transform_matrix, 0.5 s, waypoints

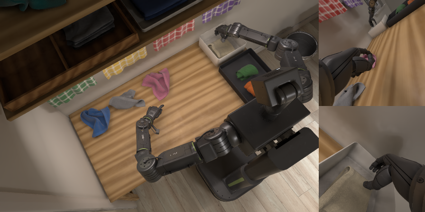R 672 -286 906, 7 0 -100, 100 0 7, 38, tips 13 14 105, 17 64 106, 3 65 106, -11 65 102, -24 66 92. L 450 312 882, 18 -25 -95, -54 78 -31, 0, tips 28 -66 79, 24 -92 102, 4 -33 54, -9 -31 49, -19 -31 46. Base. Camera -59 452 2288, 36 -11 -93, -52 -85 -10
right matrix: 0.001 0.997 0.073 0.672 1.000 -0.001 0.000 -0.286 0.000 0.073 -0.997 0.906; gripper: 0.038; thumb: 0.013 0.014 0.105; index: 0.017 0.064 0.106; middle: 0.003 0.065 0.106; ring: -0.011 0.065 0.102; little: -0.024 0.066 0.092
left matrix: -0.821 -0.542 0.181 0.450 -0.572 0.780 -0.253 0.312 -0.004 -0.311 -0.950 0.882; gripper: 0.000; thumb: 0.028 -0.066 0.079; index: 0.024 -0.092 0.102; middle: 0.004 -0.033 0.054; ring: -0.009 -0.031 0.049; little: -0.019 -0.031 0.046
base: 0.000 0.000 0.000

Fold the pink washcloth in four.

right matrix: 0.001 0.997 0.073 0.672 1.000 0.000 0.000 -0.286 0.000 0.073 -0.997 0.906; index: 0.017 0.065 0.106; ring: -0.010 0.064 0.102; little: -0.023 0.067 0.092
left matrix: -0.820 -0.542 0.181 0.449 -0.572 0.780 -0.254 0.312 -0.004 -0.312 -0.950 0.882; gripper: 0.080; thumb: 0.013 0.006 0.105; index: 0.018 -0.088 0.105; middle: 0.003 -0.088 0.106; ring: -0.011 -0.083 0.103; little: -0.024 -0.087 0.086
